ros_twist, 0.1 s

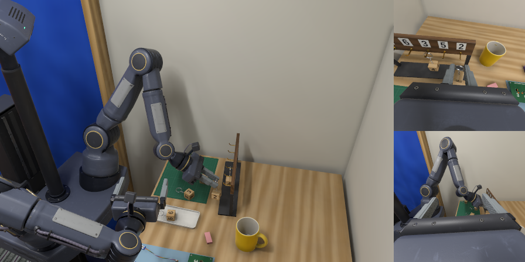R 413 -51 1174, -33 94 -7, 94 33 1, 110. L 510 243 942, 79 20 -57, 24 -97 0, 23. Camera 841 -616 1883, -33 72 -61, 91 41 -2

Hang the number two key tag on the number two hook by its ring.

right_twist: {linear: {x: 0.000, y: 0.000, z: 0.000}, angular: {x: 0.00, y: 0.00, z: 0.00}}
right_gripper: {position: 0.110}
left_twist: {linear: {x: 0.063, y: 0.013, z: -0.012}, angular: {x: 0.00, y: 0.01, z: 0.04}}
left_gripper: {position: 0.000}
